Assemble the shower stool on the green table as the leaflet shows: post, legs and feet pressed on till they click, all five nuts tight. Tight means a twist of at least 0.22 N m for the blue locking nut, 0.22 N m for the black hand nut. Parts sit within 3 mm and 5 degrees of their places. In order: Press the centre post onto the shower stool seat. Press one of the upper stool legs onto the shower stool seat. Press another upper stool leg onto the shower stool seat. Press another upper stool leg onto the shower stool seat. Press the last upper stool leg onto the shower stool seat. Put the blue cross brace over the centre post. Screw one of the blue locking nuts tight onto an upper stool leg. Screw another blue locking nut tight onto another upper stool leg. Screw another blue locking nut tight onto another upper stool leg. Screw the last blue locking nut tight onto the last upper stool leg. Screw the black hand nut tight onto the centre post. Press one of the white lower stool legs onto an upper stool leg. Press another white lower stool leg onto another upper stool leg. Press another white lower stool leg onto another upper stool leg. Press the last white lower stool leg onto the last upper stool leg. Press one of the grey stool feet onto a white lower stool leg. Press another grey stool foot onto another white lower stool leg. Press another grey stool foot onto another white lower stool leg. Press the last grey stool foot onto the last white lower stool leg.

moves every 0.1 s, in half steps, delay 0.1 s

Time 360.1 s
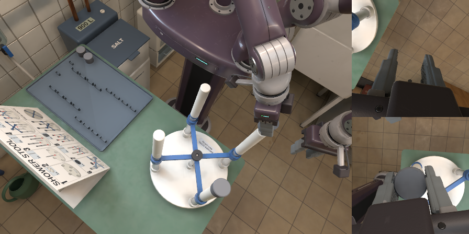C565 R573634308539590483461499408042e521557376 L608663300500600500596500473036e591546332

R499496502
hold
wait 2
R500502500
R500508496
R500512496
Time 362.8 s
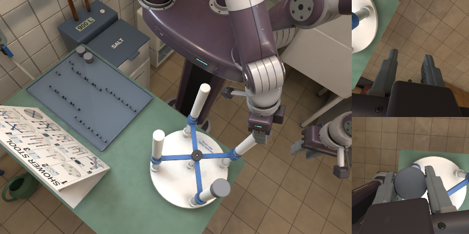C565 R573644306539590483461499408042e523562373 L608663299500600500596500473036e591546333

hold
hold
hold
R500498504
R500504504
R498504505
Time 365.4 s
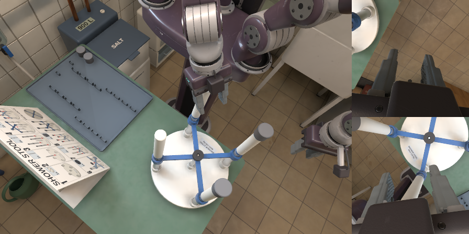C565 R533635322528593478409519463054e504544392 L608663300500600500596500473036e591546332

R401546557515552505500
R404548558514552504500
R409552558511550505500
R412554562511550505500
R413554564511550505500
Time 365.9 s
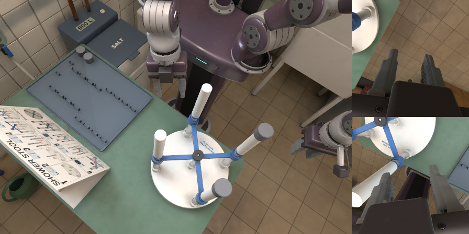C565 R508647335516596479402519511054e497542397 L608663300500600500596500473036e591546332

R412554566511550505500
R414556567510550507500
R416558568508550506500
R417558568508550508500
R419558569508550508500
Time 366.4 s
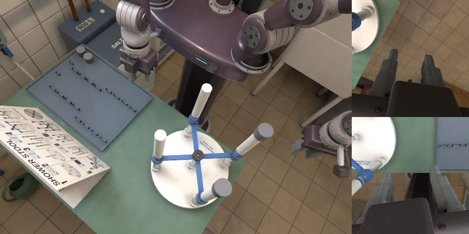C565 R486661351505598482417514554054e490544395 L608663300500600500596500473036e591546332

R420558572508550508500
R420560576508552508500
R422562577507550510500
R424564582509550510500
R430564585509550510500
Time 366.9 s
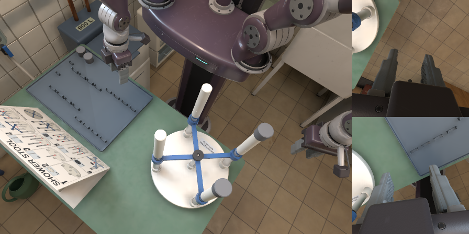C565 R467674367494599488445507583054e476551389 L608663300500600500596500473036e592546332

R432562584508552512500
R434560585510552513500
R438558586510552513500
R441560585509554515500
R441562585509556515500
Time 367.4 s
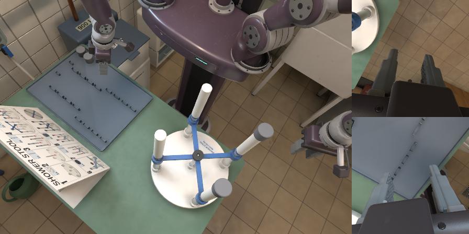C565 R447692389483598502492497600054e455566386 L608663300500600500596500473036e592546332

R441562585508556517500
R443564584508556517500
R446566583506558516500
R449568580505558518500
R452570579505558518500
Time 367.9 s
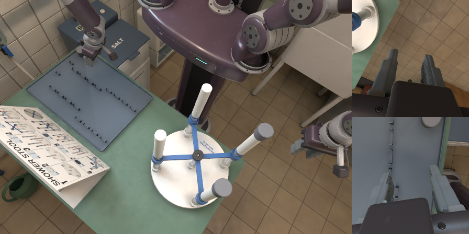C565 R432709411476595519543493590054e436586395 L608663300500600500596500473036e592546332

R459570574506556516500
R465564565504550515500
R473552551503540512500
R482538536502528510500
R490524522501518507500
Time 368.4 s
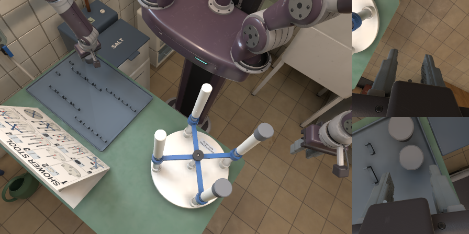C565 R421726428476591533579499561054e426605406 L608663300500600500596500473036e592546332

hold
hold
hold
hold
hold
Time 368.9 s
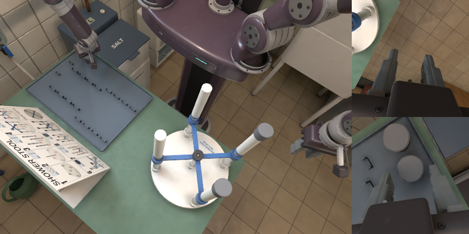C565 R419729431476590536584501554054e425609408 L608663300500600500596500473036e592546332

R502500501
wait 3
R498510505
R496524509
R492534514
R491536516
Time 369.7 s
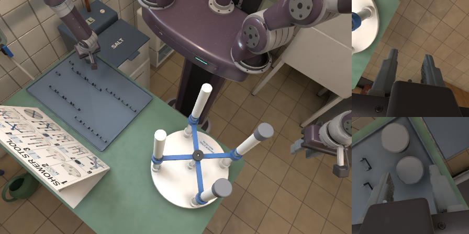C565 R419731431476590536584501554054e424611409 L608663300500600500596500473036e592546332

R494530515
R496520509500500500500
R498510505
hold
hold
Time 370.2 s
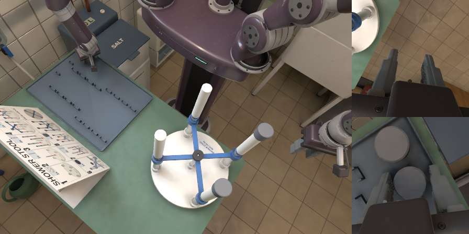C565 R417739434477590536584500554054e423618412 L608663300500600500596500473036e592546332

hold
R500498500500500500460
R500498500500500500460
R502498501500500500460
R502498501500500500490
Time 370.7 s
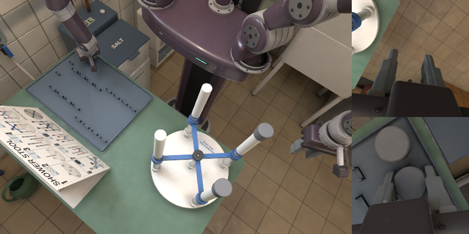C565 R417739434477590536584500554042e423618412 L608663300500600500596500473036e592546332

R501486503500500500490
R499466502500500500490
R501448498500498500500
R504440495499494497500
R509430484498480495500
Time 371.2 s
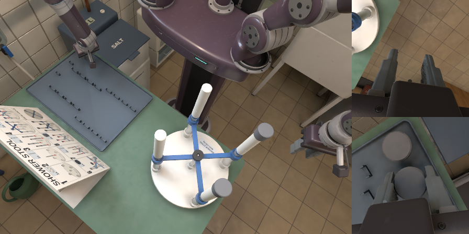C565 R417731434476590535583500555042e424612412 L608663300500600500596500473036e591546332

R513420466498462490500
R520414450498448486500
R526414437496444485500
R530418428494442484500e535408465 Le498500499
R533422425494444484500
